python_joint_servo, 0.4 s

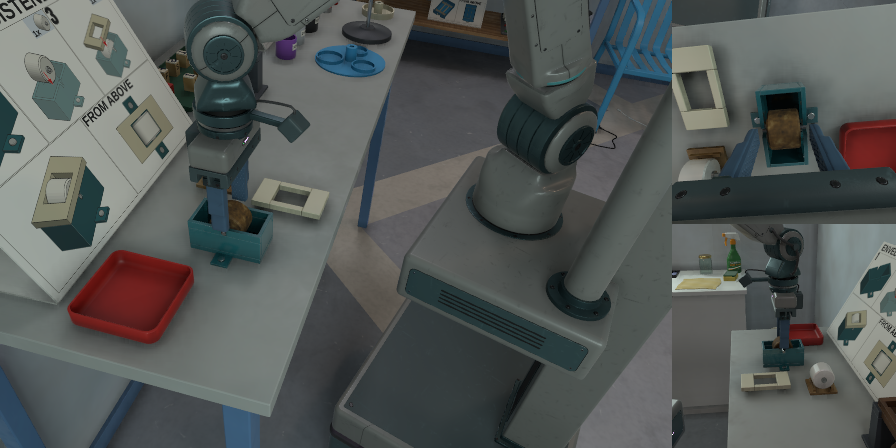R joints -61 23 -14 103 7 55 28, 369 374 66, 0 -1 -100, -29 96 0, 56. Torso joints 378. Camera 10 794 515, 33 -68 -65, -86 -50 9
arm.servo_j([-1.070, 0.404, -0.240, 1.804, 0.114, 0.954, 0.492])
arm.gripper.move(0.056)
torso.move(0.378)

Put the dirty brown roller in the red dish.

arm.servo_j([-1.069, 0.410, -0.238, 1.805, 0.115, 0.947, 0.492])
